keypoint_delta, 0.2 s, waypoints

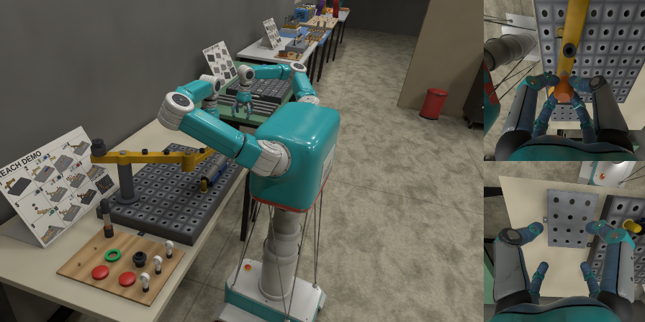R 53 689 1663, -1 100 0, -85 -1 -52, 80, tips 0 -47 123, 47 0 123, 0 47 123, -47 0 123. L -91 636 1289, 1 100 -1, -89 0 -45, 22, tips 0 17 123, 18 0 123, 0 -18 123, -17 0 123. Base. Camera 868, 4 50 86, 100 -7 0

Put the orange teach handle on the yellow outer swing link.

R500499500504501502497501497i501500500m500500500r500500500 L500508500513500506487500494t500486493i480500489m500521489r520500489 B500500500
